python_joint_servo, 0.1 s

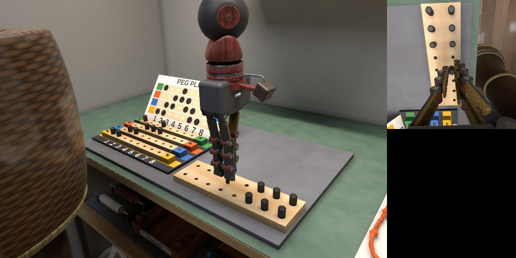R joints 60 27 50 92 -3 10 -132, 255 -395 87, 0 -1 -100, -96 26 0, 11. Torso joints 446. Camera -222 -579 386, 81 43 -39, 45 -89 -6
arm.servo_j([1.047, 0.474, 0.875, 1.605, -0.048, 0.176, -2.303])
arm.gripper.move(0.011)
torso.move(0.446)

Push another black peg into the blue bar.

arm.servo_j([0.944, 0.429, 0.898, 1.666, -0.043, 0.145, -2.205])
arm.gripper.move(0.000)
